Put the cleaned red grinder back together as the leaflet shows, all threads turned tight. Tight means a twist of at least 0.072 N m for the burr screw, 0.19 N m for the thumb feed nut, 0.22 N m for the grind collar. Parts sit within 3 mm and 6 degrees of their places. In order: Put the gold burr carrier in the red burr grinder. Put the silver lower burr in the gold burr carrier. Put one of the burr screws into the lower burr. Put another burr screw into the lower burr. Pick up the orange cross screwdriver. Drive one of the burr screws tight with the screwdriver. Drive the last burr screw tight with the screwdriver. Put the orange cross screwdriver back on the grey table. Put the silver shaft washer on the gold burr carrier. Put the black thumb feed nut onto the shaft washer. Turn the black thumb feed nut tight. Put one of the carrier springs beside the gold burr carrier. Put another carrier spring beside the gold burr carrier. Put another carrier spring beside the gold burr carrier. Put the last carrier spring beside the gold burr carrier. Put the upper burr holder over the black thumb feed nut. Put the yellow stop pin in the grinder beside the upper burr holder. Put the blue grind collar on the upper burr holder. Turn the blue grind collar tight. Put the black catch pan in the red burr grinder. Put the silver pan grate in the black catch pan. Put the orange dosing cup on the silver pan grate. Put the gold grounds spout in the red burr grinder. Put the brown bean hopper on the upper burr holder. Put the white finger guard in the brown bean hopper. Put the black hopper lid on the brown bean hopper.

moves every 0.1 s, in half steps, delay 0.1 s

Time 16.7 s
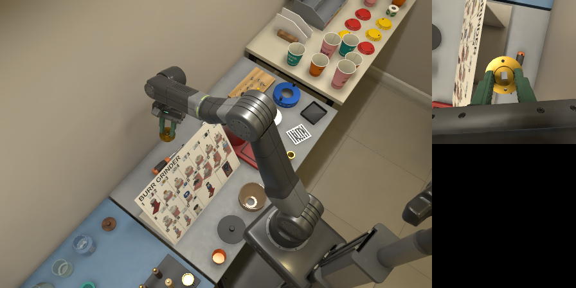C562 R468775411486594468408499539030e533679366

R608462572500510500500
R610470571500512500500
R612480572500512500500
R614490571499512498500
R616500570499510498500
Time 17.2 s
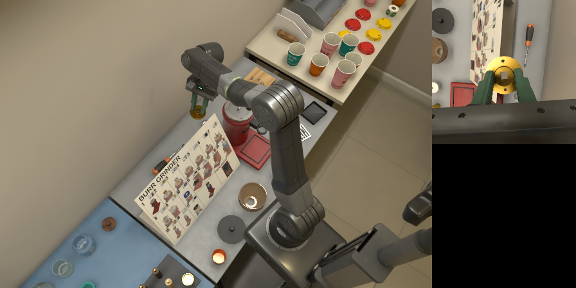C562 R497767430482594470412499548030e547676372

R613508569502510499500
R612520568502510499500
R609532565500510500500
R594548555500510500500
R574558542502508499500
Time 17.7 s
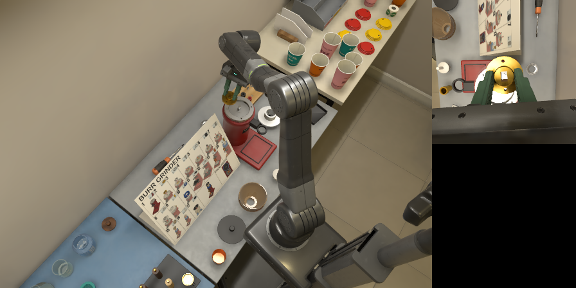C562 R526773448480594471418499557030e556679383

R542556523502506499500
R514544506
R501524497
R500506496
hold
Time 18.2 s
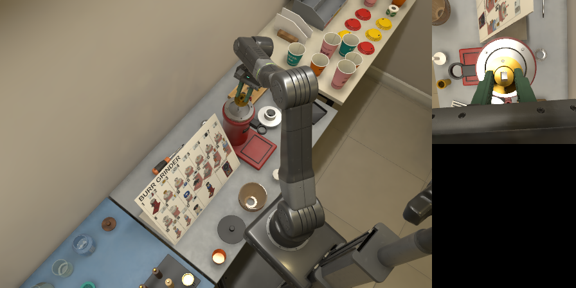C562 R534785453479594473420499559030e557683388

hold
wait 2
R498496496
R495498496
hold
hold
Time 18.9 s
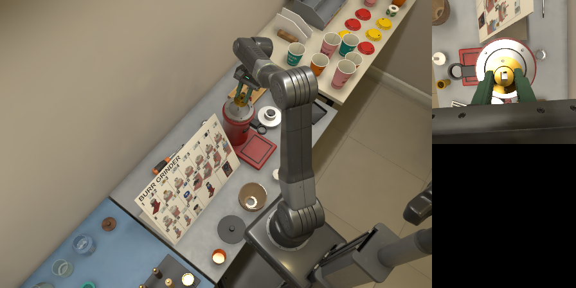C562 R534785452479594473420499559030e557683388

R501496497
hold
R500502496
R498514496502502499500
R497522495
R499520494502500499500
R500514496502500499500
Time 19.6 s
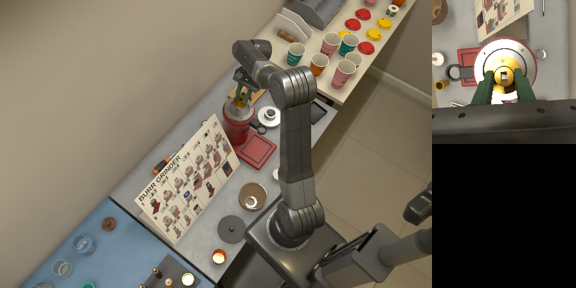C562 R533788452479594473420499560030e556683389

hold
hold
hold
R499498498
R499502498
R499506498
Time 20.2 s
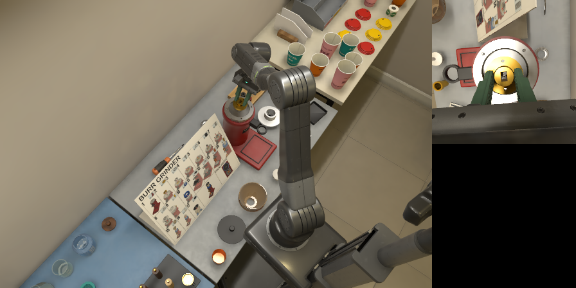C562 R533790452480594474420499560030e556684390

R501508497
R501508497
R501508497
R501508497
R501506497
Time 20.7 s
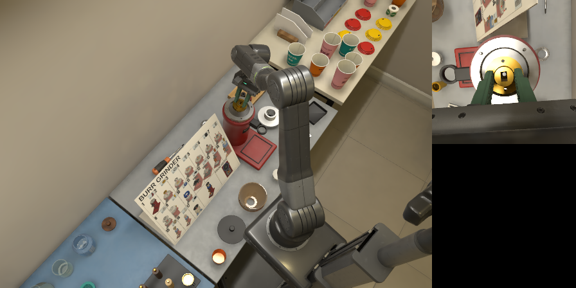C562 R533793452480594474420499560030e555685391

R501506497
R499508498
R499508498
R500508496
R501508497
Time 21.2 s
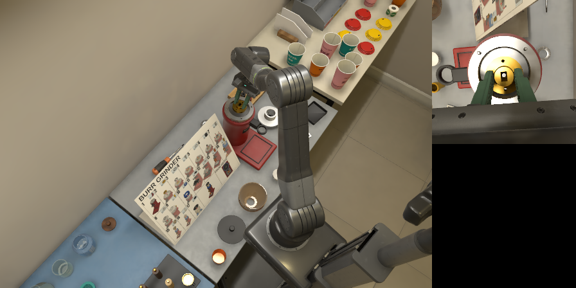C562 R533796452480594474420499560030e555686392

R501508497
R499506498
R501506497
R501506497
R501504497
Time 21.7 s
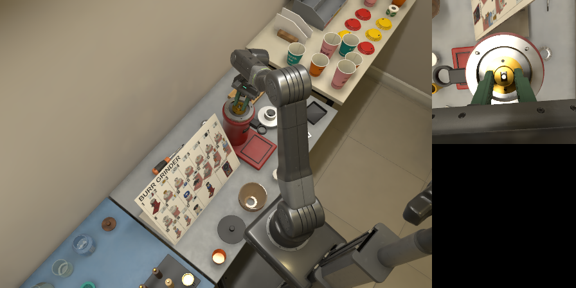C562 R533799452480594474420499560030e555687394

hold
hold
hold
R501500497499500498510
hold
hold
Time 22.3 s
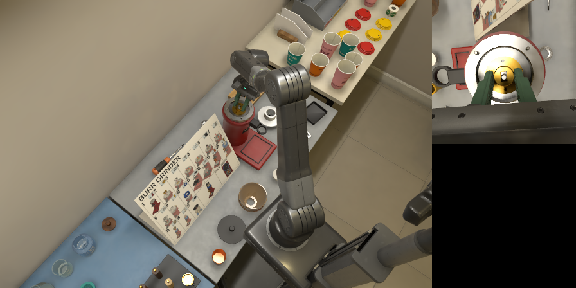C562 R533800452480594474420500560033e554687394

R499498498
R499494498
R503484501
R506474503
R507468505
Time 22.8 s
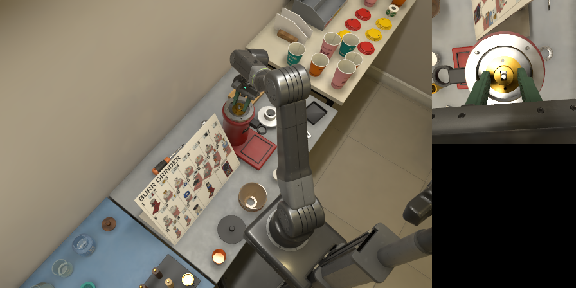C562 R534798453480594474420500560040e555686393

R502458508500500500536
R494444514
R473442526500502500500
R438454541
R412484553500504500500
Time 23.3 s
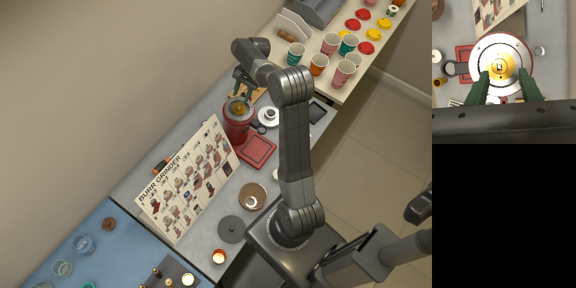C562 R530785458480594474421500561065e553687393

R402524554
R411562546501504502500
R427590534499504503500
R446606522
R461616511501504502500
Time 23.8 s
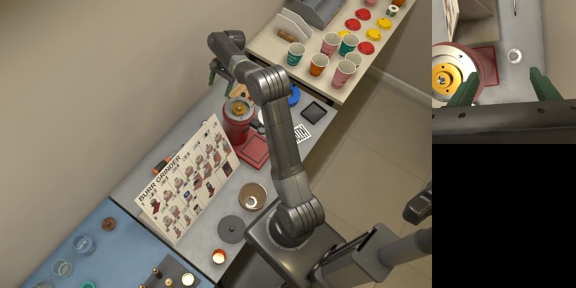C562 R508798470479594473422501563076e541704406

R471620504
R479624500501504502500
R486624498
R491624496500504500500
R492618493
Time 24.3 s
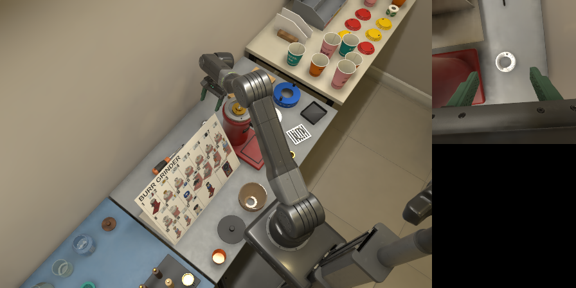C562 R501834472478594474424500565076e533722415

R494606492
R495586494
R497562495
R497538495
hold
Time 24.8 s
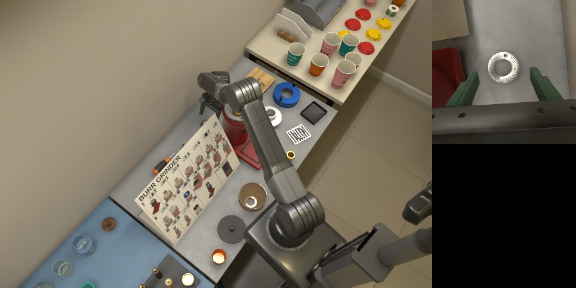C562 R500856470478594474425500566076e530736420

R501500497
hold
hold
hold
R500502496500510500500
R499506494500520500500
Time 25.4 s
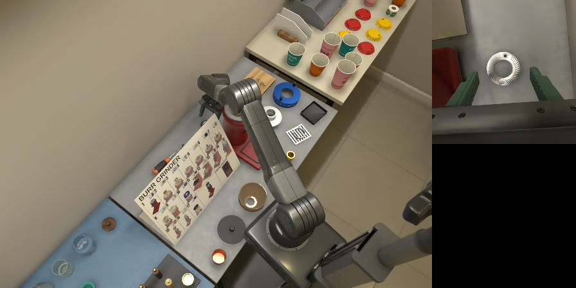C562 R500856470477594474425500566076e530736420

R499512494500526500500
R496518493502528499500
R493526490502520499500
R490528489
R494520492
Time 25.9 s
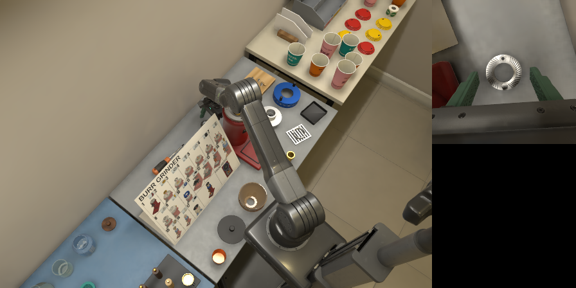C562 R498862468473594480440500580076e529737420

hold
hold
R502498499501500502460
R502498499500500500460
R501498497500500500460
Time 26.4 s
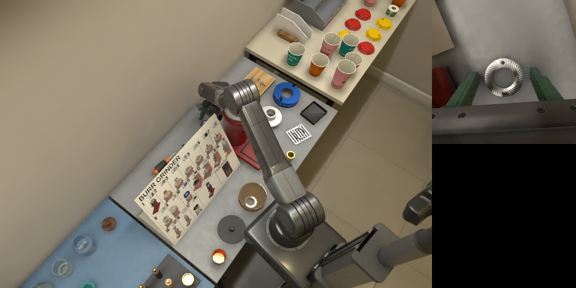C562 R498863468473594480440500580076e529737420

R499498498500500500460
R501498497500500500460
R501498497500500500490
R501498497500500500490
R499498498500500500490
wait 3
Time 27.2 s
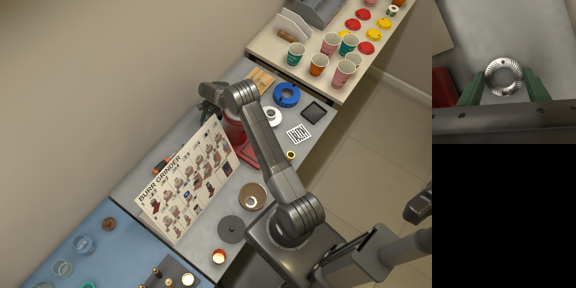C562 R498863468473594480440500580057e529737420

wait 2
R502476499
R502448499
R504414500500498500500
R507392501500494500500
R510374502500492500500
R512366501500492500500
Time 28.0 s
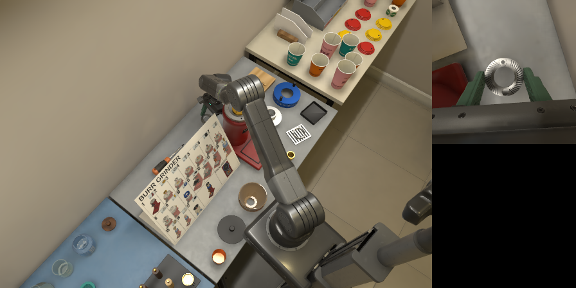C562 R500840469473594479438500578057e533721415

R514364497500490500500
R518364495500490500500
R525366491500488500500
R535368489500488500500
R550376478497488499500
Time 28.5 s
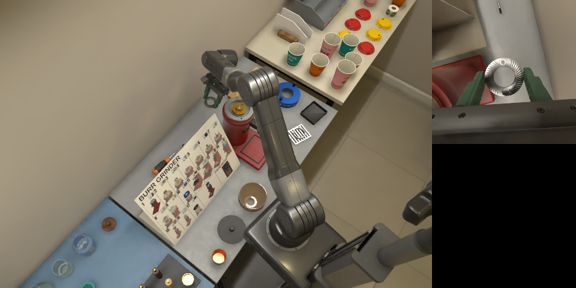C562 R505808468475594477431499572057e541701404

R565388468497488499500
R584414454500486500500
R597444444500486500500
R594492442500486500500
R577532448499488498500
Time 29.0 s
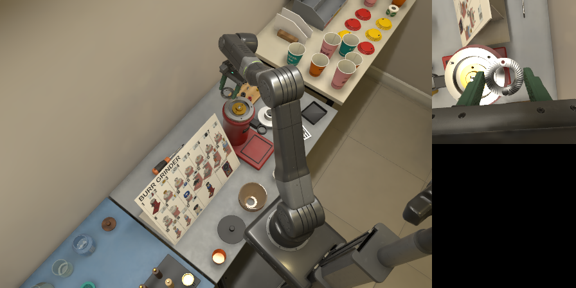C562 R525786458478594474423499564057e554685391

R543550466499492498500
R514544484
R503526492
R500508496
hold
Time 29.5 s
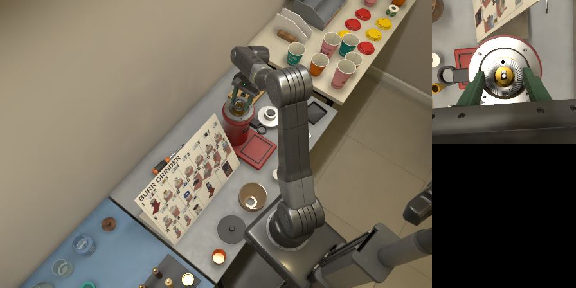C562 R533796452480594473420500560057e555686392

hold
R501500497
R501504497500498500500
R498508496
R498508496
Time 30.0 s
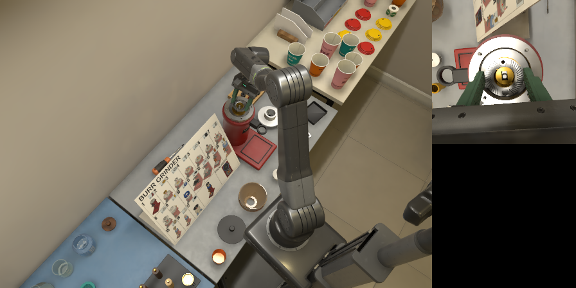C562 R533797452480594473420500559057e555686393

R501506497
R501506497
R499508498
R499508498
R501506497
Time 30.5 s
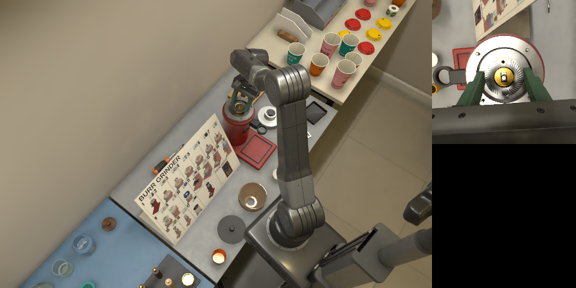C562 R533799452480594473420500559057e554687394

R501504497
R501502497
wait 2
R499498498500500500510
R499498498500500500509
hold
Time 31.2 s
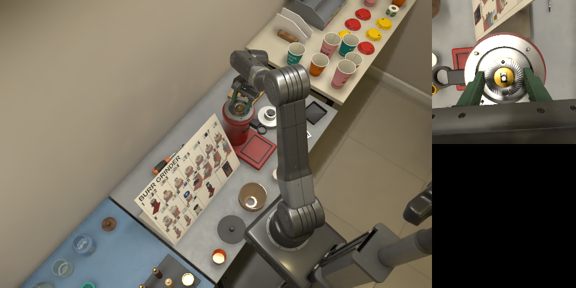C562 R533800452480594472420500560058e554688395

hold
hold
hold
R501498497
R502488499
R505476502
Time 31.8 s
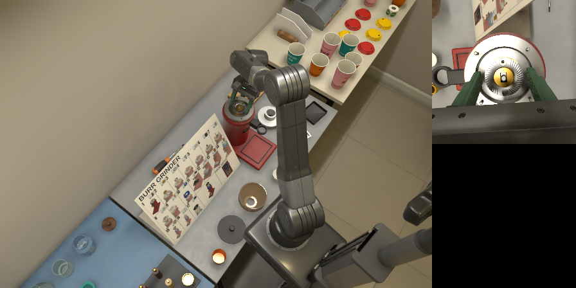C562 R533799452480594472420500560066e554687394

R507468505
R510464511500502500460
R510458524504516498460
R514462540506532495460
R519494567507550492500
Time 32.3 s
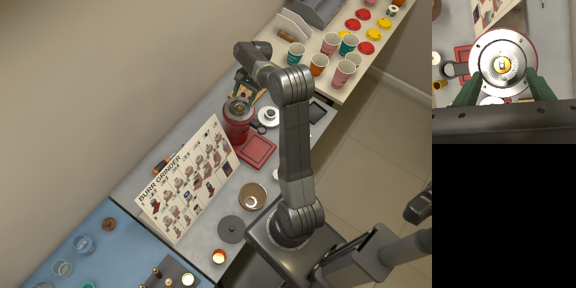C562 R536790458479595477427500569066e557685392

R526530593509562491500
R530558604510568488477
R530568600508570485500
R526578593505570484500
R524586585505572484500
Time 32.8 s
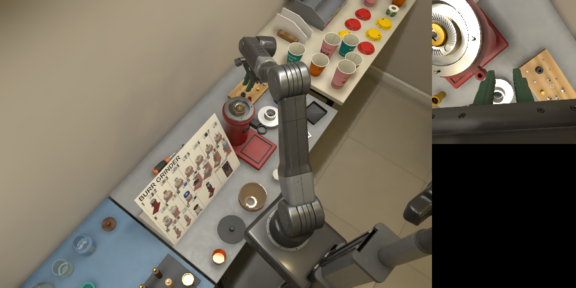C562 R543804484482598495480501598022e557698407

R523596574503572485500
R522602563501570484500
R518610547499566485500
R512614532499562485500
R508608516498552488500
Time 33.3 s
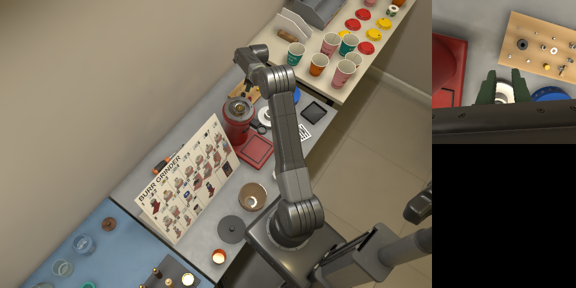C562 R548832500496600501542501591022e553721422

R504594507498540492500
R502570499498524496500
R501546497499512498500
R501522497
R499504498502502499500
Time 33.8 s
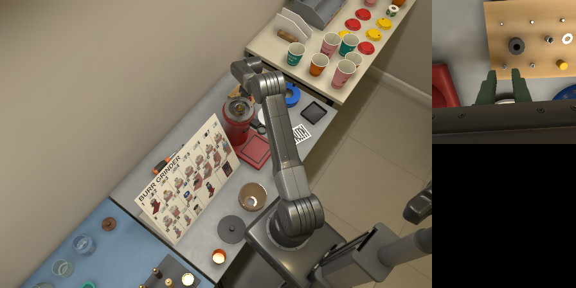C562 R549849501500600499560501580022e551733428

hold
hold
R501516497
R501532497
R501536497
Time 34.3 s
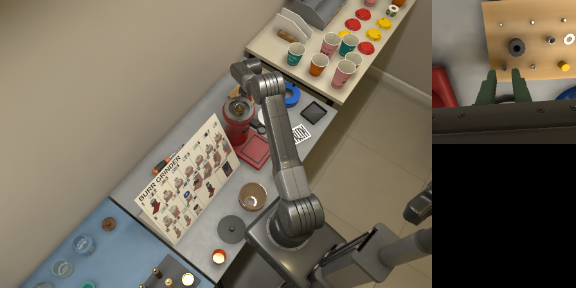C562 R549854501500600500560500580022e551736428

R499526498
R500514496
hold
hold
R499498498500500500493
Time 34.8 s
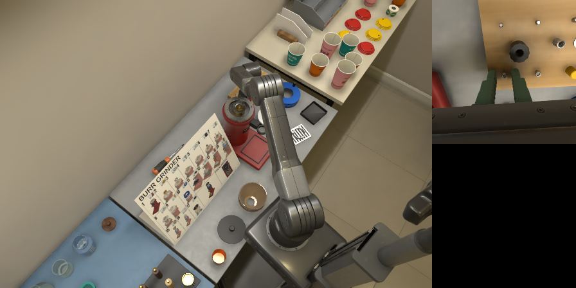C562 R549857500500600500560500580022e551738429

hold
hold
hold
R501498497500500500494
hold
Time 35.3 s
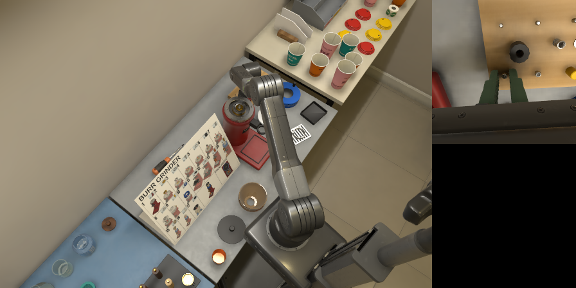C562 R549857501500600500560500580009e551739429

R501498497500500500497
hold
R499498498500500500497
hold
hold
R501498497
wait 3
R499476498
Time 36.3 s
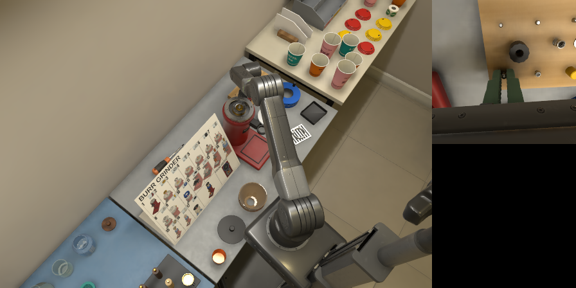C562 R549857501500600500560500580008e551739429

R499450498
R499418494
R497398486
R493380474
R489374463
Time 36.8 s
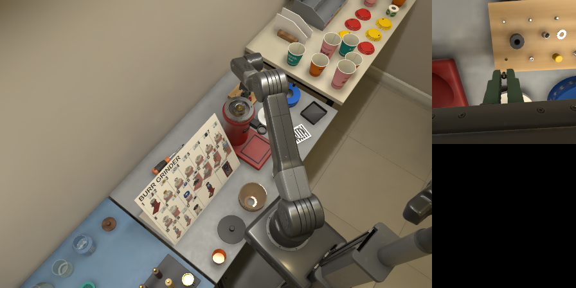C562 R548835498500600500560500580008e552722423

R486374448
R484378436
R481384424
R477390417
R475400409
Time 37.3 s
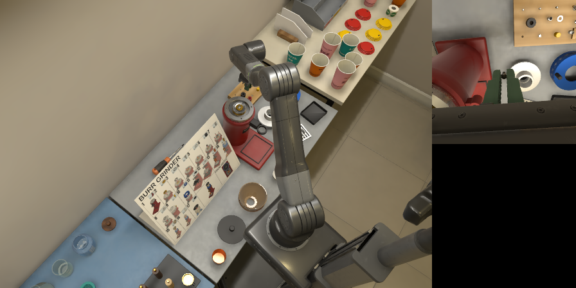C562 R543801479500600500560500580008e553695403

R473410401
R473438397
R474468403
R482504435
R493526470
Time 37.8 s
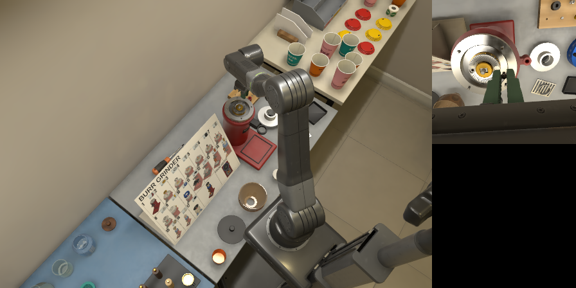C562 R537791458500600500560500580008e553680383

R500524491
R501510497
hold
hold
hold
R499502498
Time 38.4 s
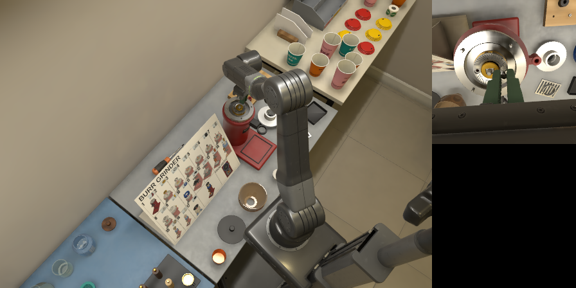C562 R537794457500600500560500580008e552681384

R499506498
R499510498
R501510497
R501510497
R501508497
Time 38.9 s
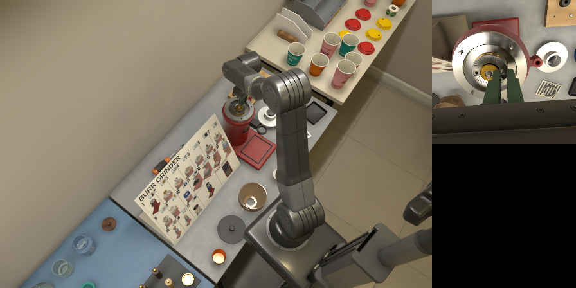C562 R537797457500600499560500580008e552682385

R501506497
R500504496
hold
hold
hold
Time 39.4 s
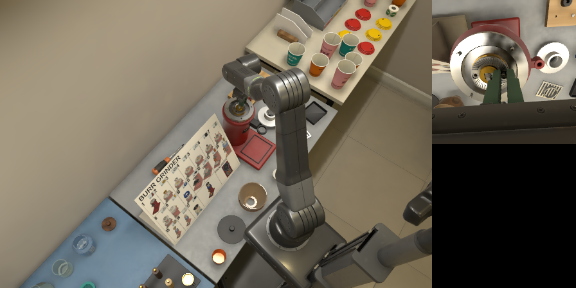C562 R537798457500600500560500580008e551682386

R499498498500498500507
hold
R501498497500500500500
hold
hold
hold
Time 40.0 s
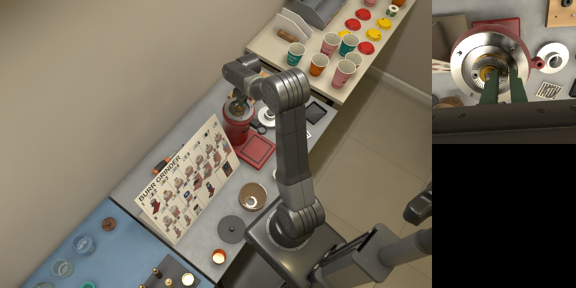C562 R537798457500600499560500580015e551682386

R499490498
R499474498
R501470497
R501482497
hold
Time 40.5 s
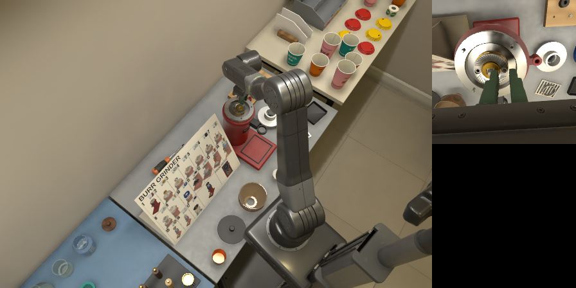C562 R537794457500600499560500580015e552681384

hold
hold
R505480504500502500507
R508466516
R519472544500506500500
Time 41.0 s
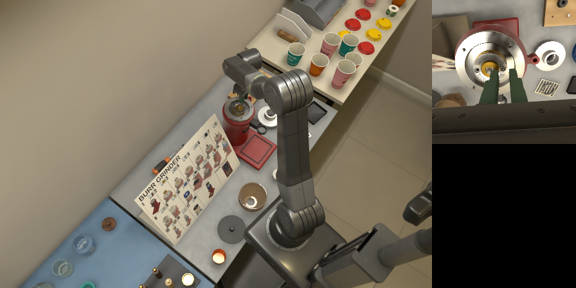C562 R538791459500600499561501580016e553680383

R528494575500508500500
R536522594500510500500
R539542599502510499500
R537558596502510499500
R536570590503510501500
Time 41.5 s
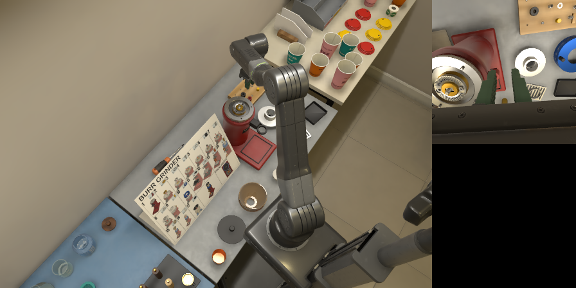C562 R546797483500600499567500574022e554694402

R532578583503512501500
R529584577502512499500
R526592572502510499500
R524600562503510501500
R521606552503510501500
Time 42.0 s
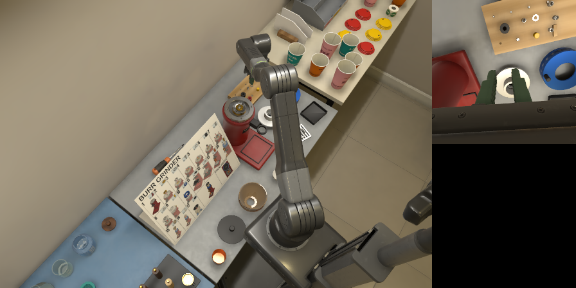C562 R554821503500600499574500567022e556718422

R515608542502510499500
R509602527502508499500
R506592515503506501500
R503568505
R500544500
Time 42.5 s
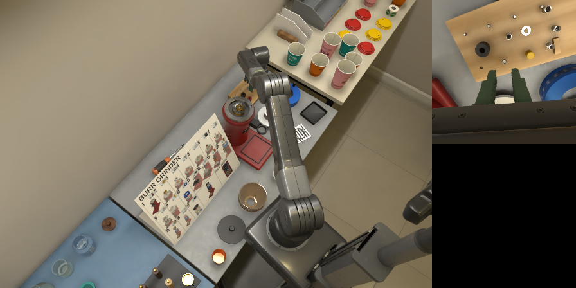C562 R557847511500600500578500562022e556740431

R499520498
R498506496500500500500
hold
hold
R499514498
R499530498
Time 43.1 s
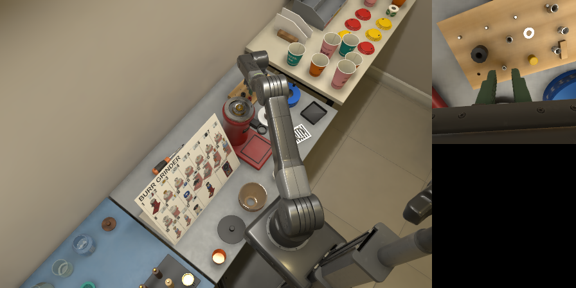C562 R557851511500600500578500562022e556743432

R501534497
R501526497
R501512497
hold
hold
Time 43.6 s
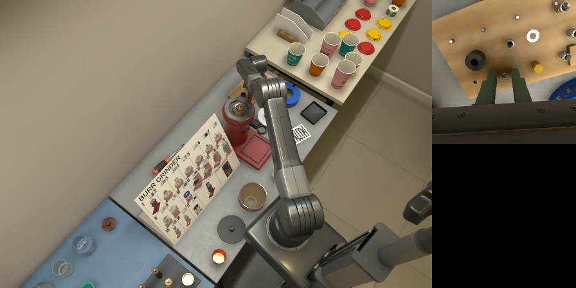C562 R557857511500600500578500562022e556747433

R498498496500502500493
hold
hold
R501498497500500500494
hold
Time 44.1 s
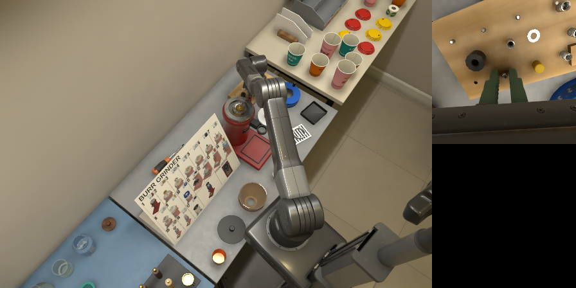C562 R556857510500600500579500561008e556747433

R501498497502500499497
hold
hold
R499498498500500500497
hold
hold
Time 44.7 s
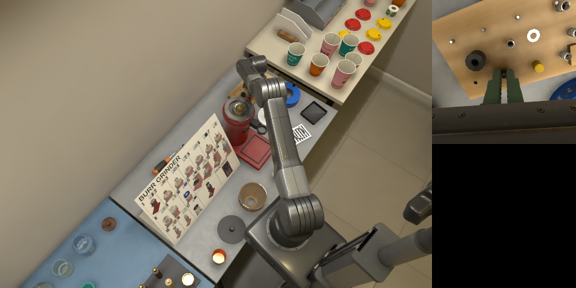C562 R556857510500600500579500561008e556747433

R501498497
hold
hold
hold
R502498499
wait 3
R501478497
R500454496
